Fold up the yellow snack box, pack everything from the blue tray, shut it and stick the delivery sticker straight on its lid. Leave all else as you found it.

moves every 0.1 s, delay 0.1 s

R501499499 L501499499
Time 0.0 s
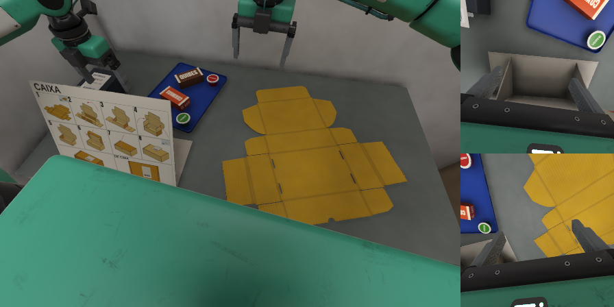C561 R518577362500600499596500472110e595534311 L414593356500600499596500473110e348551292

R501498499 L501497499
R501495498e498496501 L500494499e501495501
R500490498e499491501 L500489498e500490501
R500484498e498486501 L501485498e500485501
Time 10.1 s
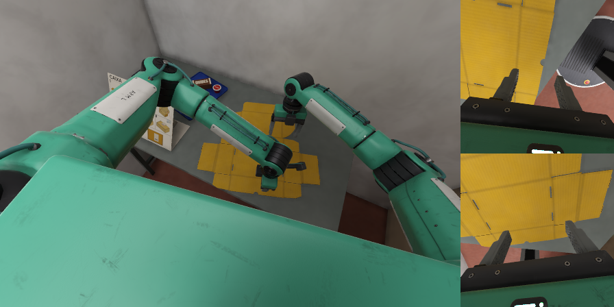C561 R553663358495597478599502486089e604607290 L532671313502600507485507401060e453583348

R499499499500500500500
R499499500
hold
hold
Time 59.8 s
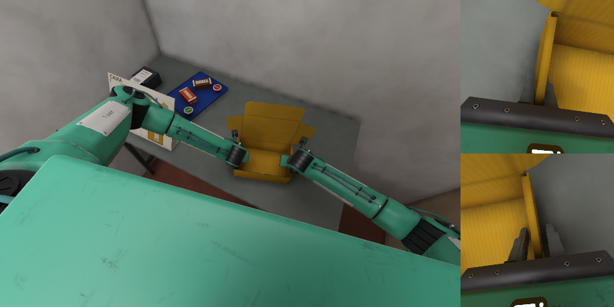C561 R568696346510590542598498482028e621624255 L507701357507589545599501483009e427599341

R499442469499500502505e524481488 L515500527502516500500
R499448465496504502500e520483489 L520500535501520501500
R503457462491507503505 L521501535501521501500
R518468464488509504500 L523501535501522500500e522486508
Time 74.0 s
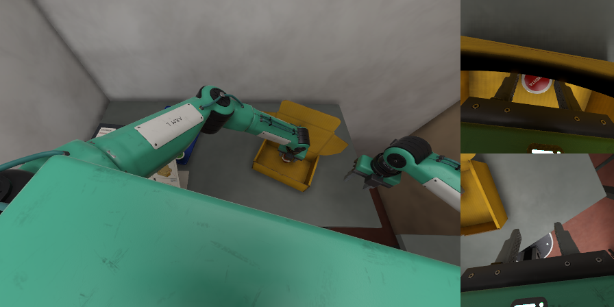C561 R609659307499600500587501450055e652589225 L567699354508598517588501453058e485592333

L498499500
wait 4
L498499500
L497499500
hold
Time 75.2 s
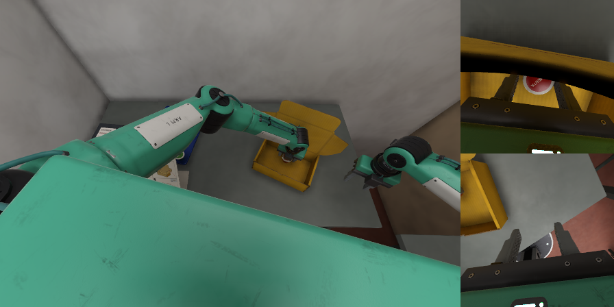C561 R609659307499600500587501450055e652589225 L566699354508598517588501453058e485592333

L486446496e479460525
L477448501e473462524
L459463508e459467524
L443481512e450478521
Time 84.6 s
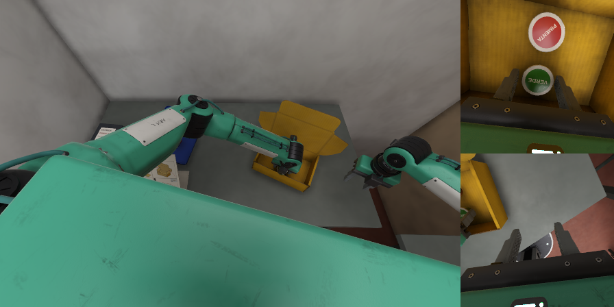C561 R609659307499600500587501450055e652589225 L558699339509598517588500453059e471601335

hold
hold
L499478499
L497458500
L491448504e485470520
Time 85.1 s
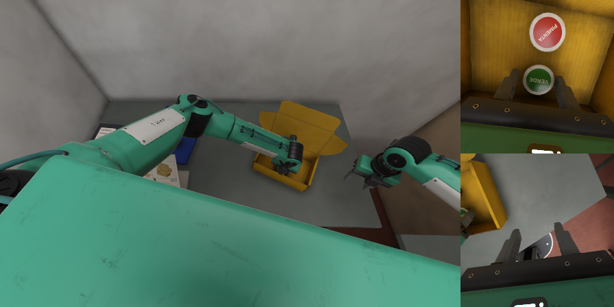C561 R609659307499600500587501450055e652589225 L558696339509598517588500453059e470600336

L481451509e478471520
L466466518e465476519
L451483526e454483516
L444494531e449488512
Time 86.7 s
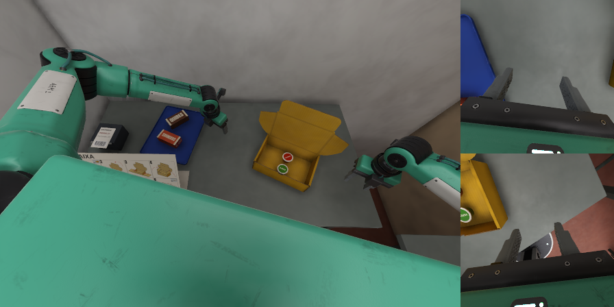C561 R610658306499600500587501450055e653589225 L482677383512598515577500436079e402574344

L445502530500507500500e479498490
L445503530501507500500e481500490
L446505530501507501503e487504492
L445508530500508501500e491509492
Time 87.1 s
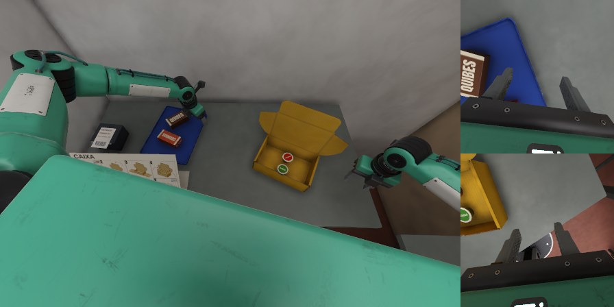C561 R610659306499600500587501450055e653589225 L459678397514598513570499429079e392572339

L447510530500507500500e496512494
L446514529500505500500e501515496
L451513527501504500500e506517499
L470508516
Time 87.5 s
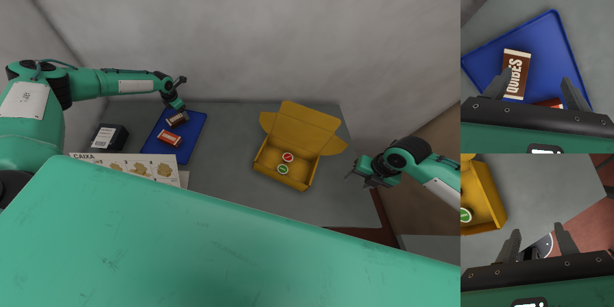C561 R610659306499600500587501450055e653589225 L436683410515598511563499423082e389577336

L489503505
L500499499
hold
hold
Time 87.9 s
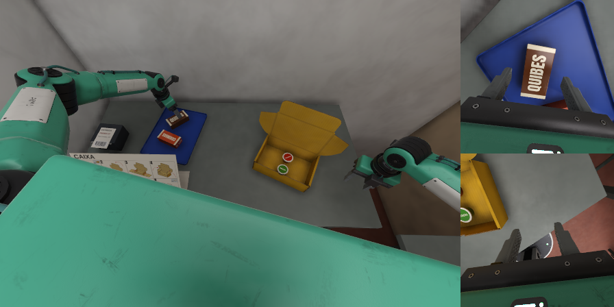C561 R610659306499600500587501450055e653589225 L428686414516598512562500421082e390580335

hold
hold
L501499498
hold
hold
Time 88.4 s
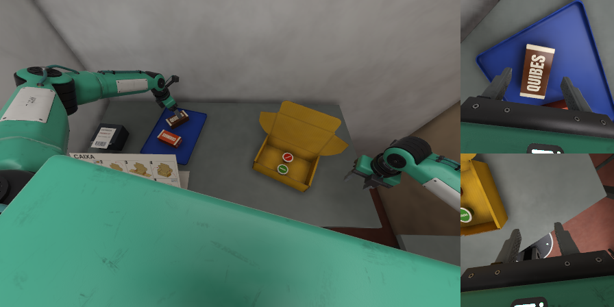C561 R610659306499600500587501450055e653589225 L429686414515598512562500421082e390580336

L500499499
hold
L500509498500500500497
L499526497
L499535496
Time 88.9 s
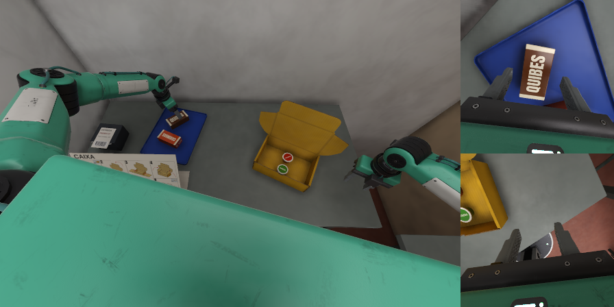C561 R610659307499600500587501450055e653589225 L429689414515598512562500421079e390581336

L500531497
L500521498
hold
L500500499
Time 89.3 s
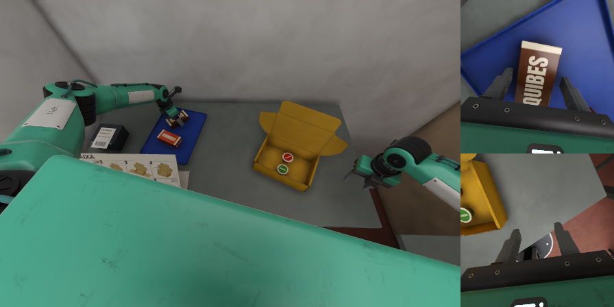C561 R610659306499600500587501450055e653589225 L428700413515598512562500421079e396590335

hold
L500499499500500500497
L500499499500500500496
L500499499500500500497
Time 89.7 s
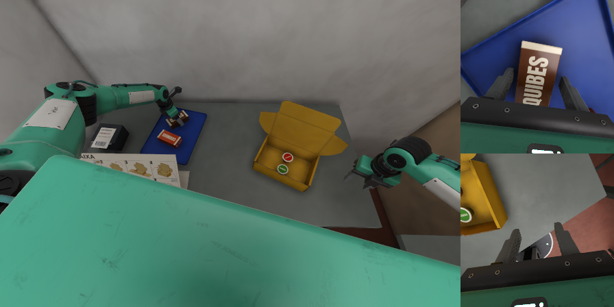C561 R610659306499600500587501450055e653589225 L428700413515598512562500421075e396590335

hold
L500499499500500500497
hold
L500498499500500500497
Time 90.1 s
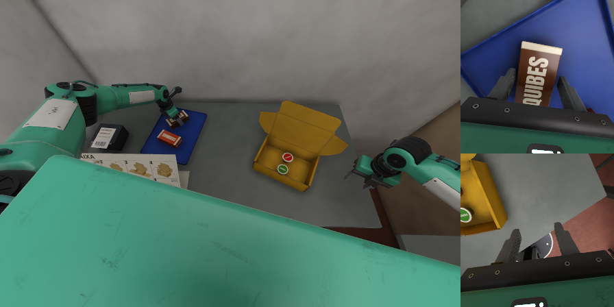C561 R610659306499600500587501450055e653589225 L428700413515598512562500421070e396590335

hold
L499499499500500500497
hold
L500499498500500500497
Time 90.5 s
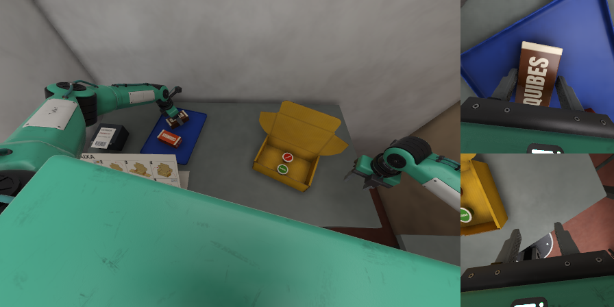C561 R610659306499600500587501450055e653589225 L428700413515598512562500421064e396590335

hold
L500498499500500500497
hold
L500499499501500500497
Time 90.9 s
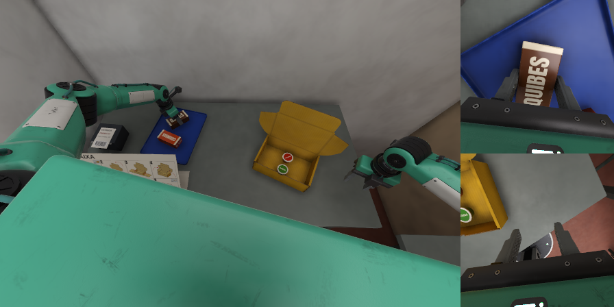C561 R610659306499600500587501450055e653589225 L428700413515598511562499421058e396590335

hold
L499499499500500500497
hold
L500499499
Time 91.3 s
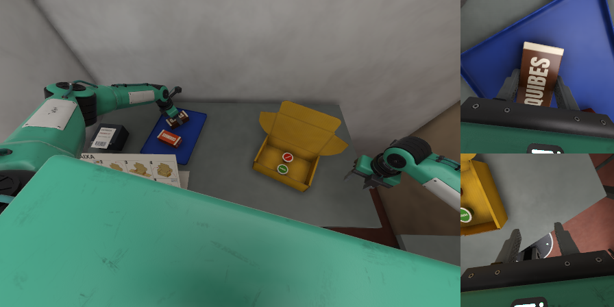C561 R610659306499600500587501450055e653589225 L428700413515598512562500421054e396590335

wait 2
L504474497e490480503
L510450494
L525446487
L542459477
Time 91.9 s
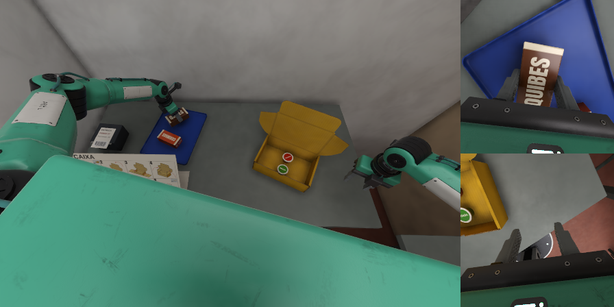C561 R610659306499600500587501450055e653589224 L430691412515598512562500421054e391582335

L553471473500498500500e502480507
L556480472500495500500e511486511
L557487472500494500500e516490512
L558491471499493500500
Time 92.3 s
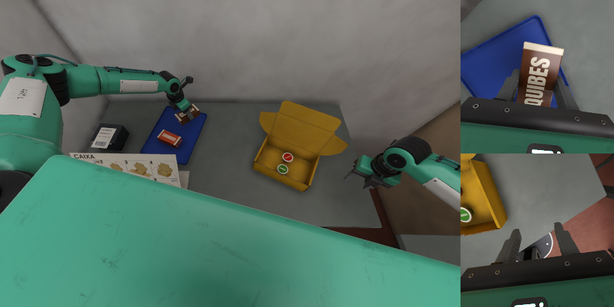C561 R610659307499600500587501450055e653589225 L450678403514598513564500423054e389573338

L557493471499493500500
L558493470500493499500
L558495470500494499500e533504514
L558496470500494499500e536503514
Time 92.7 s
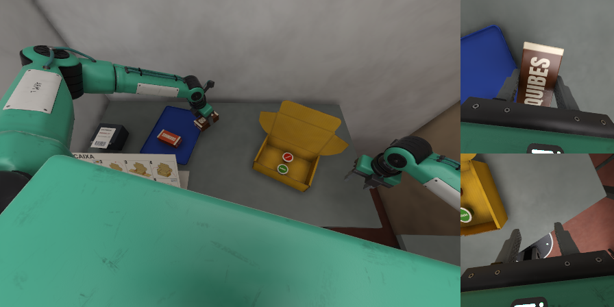C561 R610658306499600500587501450055e653589225 L474675390513598514572500430054e398572342

L558496470500493500500e539504513
L557496470500493500500e541508511
L557496470500493499500e545509510
L556497470499493499500e548510508
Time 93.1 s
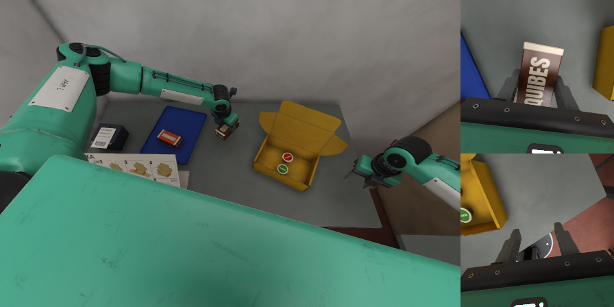C561 R610659306499600500587501450055e653589225 L499674378512598515578501438054e414574348

L556497471500494500500e549511505
L557497471500494500500e553510503
L557497471500493499500e553510500
L557497470500493499500e554510497
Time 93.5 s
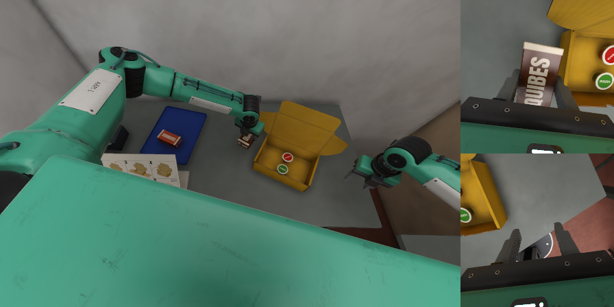C561 R610659306499600500587501450055e653589225 L523673366510598516584500445054e434577350

L556498470500495500500
L556498470500497500500
L556499471500498499500e555510486
L555501471e556510482
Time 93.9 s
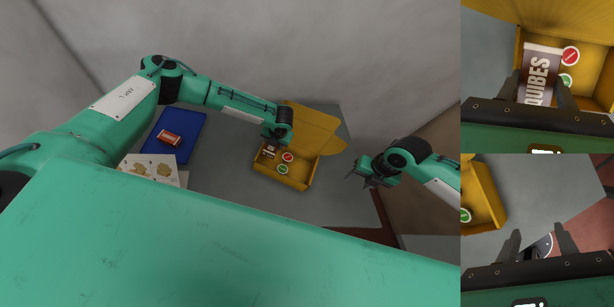C561 R609659306499600500587501450055e653589225 L548672354508598517588500452054e457582348

L556505471e556512477
L551511473e553515473
L536529481e542524471
L518546490e528530472
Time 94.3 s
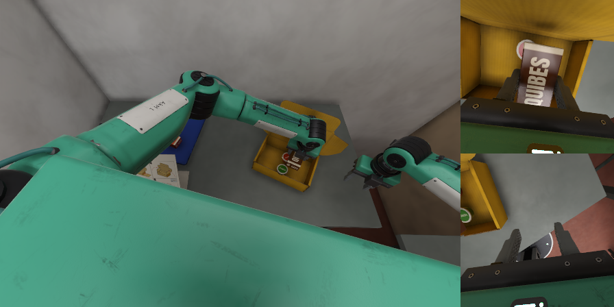C561 R609659307499600500587501450055e652589225 L571676342509598516588500453054e480587338

L505551496e518531474
L499543500e513526478
L497531501
L497520500501500500507
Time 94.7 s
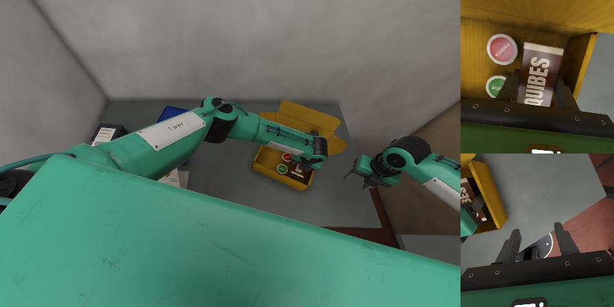C561 R609659307499600500587501450055e652589225 L577695340509598516588500453054e488598328

L498508500
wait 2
L498499500
hold
L498499500
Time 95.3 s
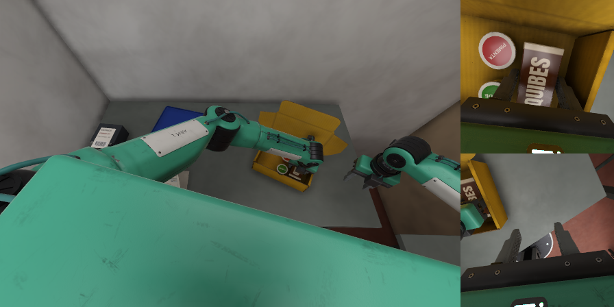C561 R609659307499600500587501450055e652589225 L576700340509598517588500453061e489602325

L497499500
hold
hold
hold
L499476499
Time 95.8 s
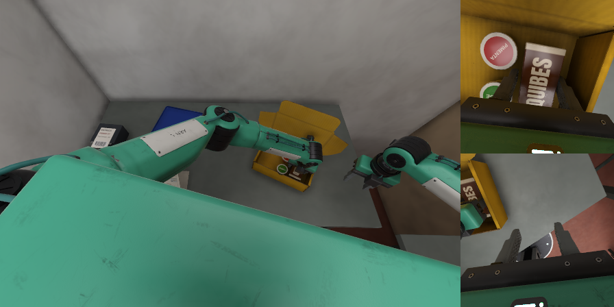C561 R609659307499600500587501450055e652589225 L576700340509598517588500453061e489602325

L497454499e490475522
L488445503e481468529
L476451505e472471529
L458465511e458477530
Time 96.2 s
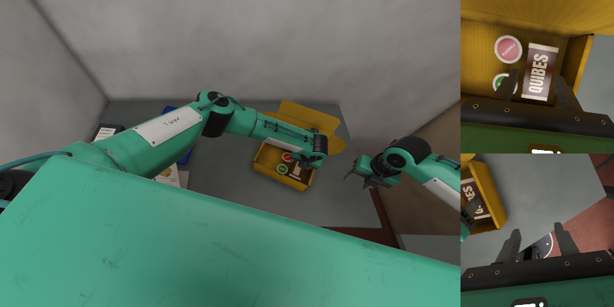C561 R609659307499600500587501450055e652589225 L574686340509598518588500453061e484593334

L442483515e448484527
L434494517e441489523
L433497517499501500503e440491518
L434499516499505500500e440490514
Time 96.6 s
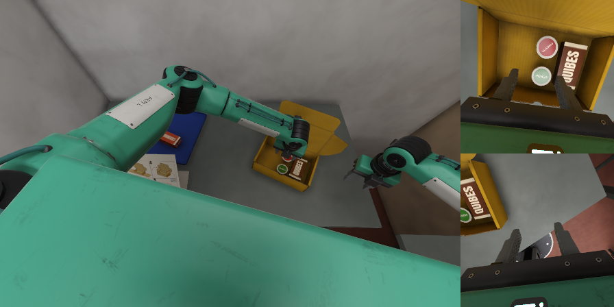C561 R609659307499600500587501450055e652589225 L553676346509598518588500453061e463585345

L433499517500509501503e440487510
L435500517500517501500e440485506
L435501517500523500504e439484502
L434501518500526500500e440480499
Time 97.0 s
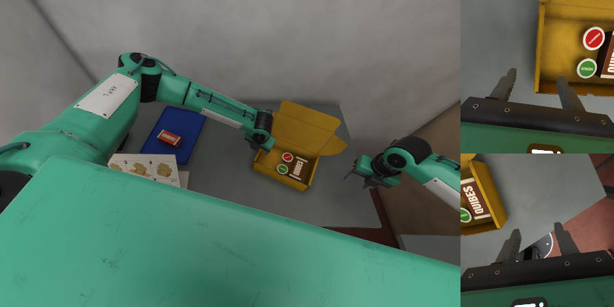C561 R609659307499600500587501450055e653589225 L526676353511598516581500441067e437580350

L434500517500527501504
L435500517500527501500
L435501516500527501504e451482489
L435501517500527500500e455482487
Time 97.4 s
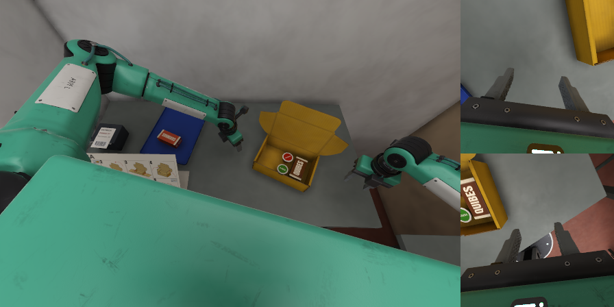C561 R610659306499600500587501450055e653589225 L499677361516598510552500415075e412572348

L436501517500527500500
L435502517500527501500
L434503517501527501500
L435504517501528500500
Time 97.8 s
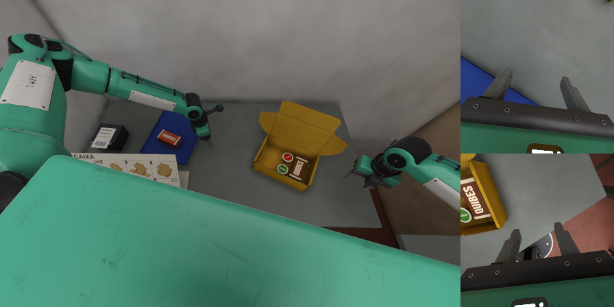C561 R610659307499600500587501450055e653589225 L472678369519598503516500401079e393565341

L435505517500528500500e472499482
L436508517500527501500e479502485
L438511516500526501500e484508487
L438514516500521501500e487511487
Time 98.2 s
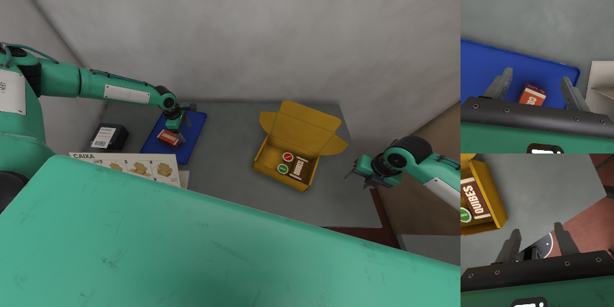C561 R610658307499600500587501450055e653589225 L445680376519598495477500403079e380565333

L441514515501514500500e491511491
L462509509501508500500e495507494
hold
hold
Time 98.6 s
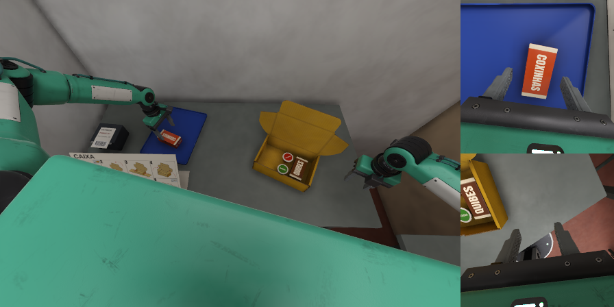C561 R610659307500600500587500450055e654589225 L423685382518598491456500410079e376569328

hold
hold
L500499499
L500499498
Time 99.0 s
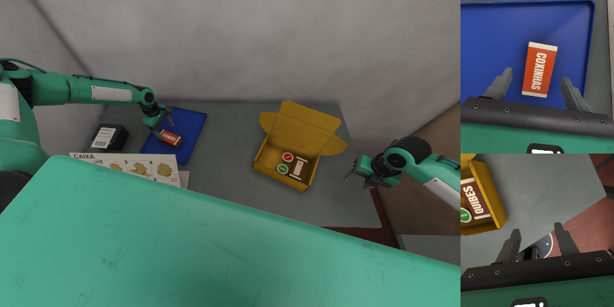C561 R610659307499600500587501450055e653589225 L422685382517598491455500411079e375569328

L502499498
hold
hold
hold
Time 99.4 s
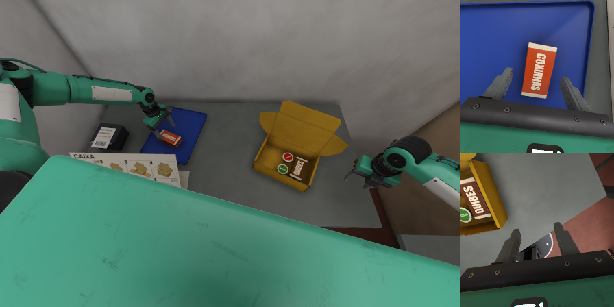C561 R610659307499600500587501450055e653589225 L423686382517598491455500411079e376569328

hold
L499516497
L498533496500499500500
L498537496
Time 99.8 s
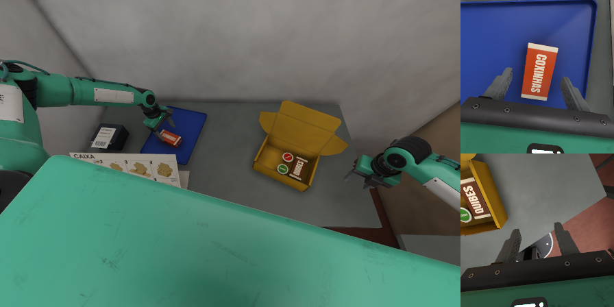C561 R610659307499600500587501450055e653589225 L423690382517598491455500411079e376570329

L499527499
L500514499
L500504499
hold
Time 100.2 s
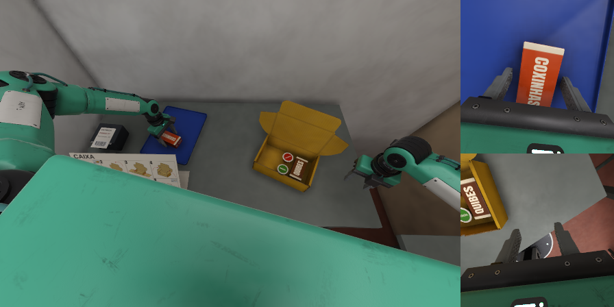C561 R610659306499600500587501450055e653589225 L422700381517598491456500410079e381578330

L500498499500500500497
L500499499500500500496
L500499500500500500497e504498503
hold
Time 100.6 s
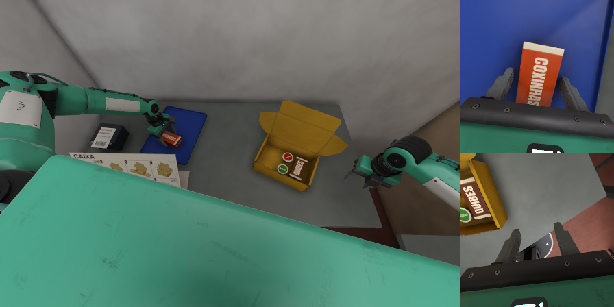C561 R610659307499600500587501450055e653589225 L422700381517598491456500410073e381579330

L500498499500500500497
hold
L499499499500500500497
hold
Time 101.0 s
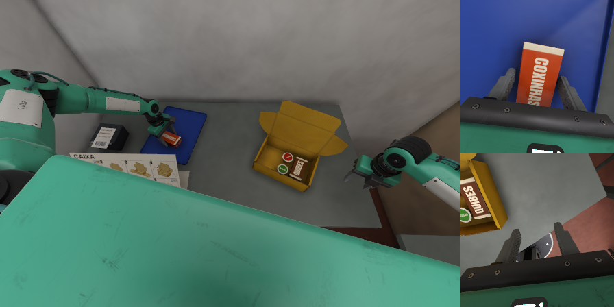C561 R610659307499600500587501450055e653589225 L423700381517598491456500410067e381578331

L500499499500500500497
hold
L500499499501500500497
hold
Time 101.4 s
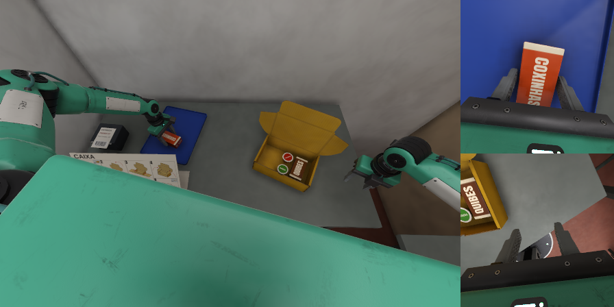C561 R610659307499600500587501450055e653589225 L422700381517598491456500410061e381578330

L500499499500500500497
hold
L500499499500500500497
hold
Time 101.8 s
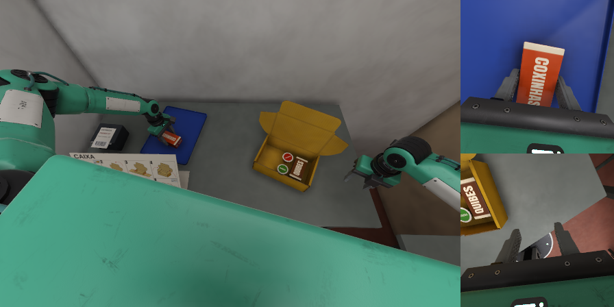C561 R610659307499600500587501450055e653589225 L423700381518598491456500410055e381578330

L500499499500500500497
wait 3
L504472498
L511448496
L528443494501496500500e489467499
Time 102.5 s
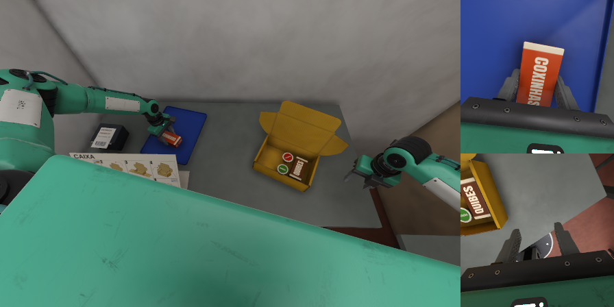C561 R610659306499600500587500450055e653589225 L423697381517598491456500410054e380576330

L546456488500490500500e502474507
L559470487499481500500e514484514
L564482487499473500500e520490517
L565489486500469500500e526493520
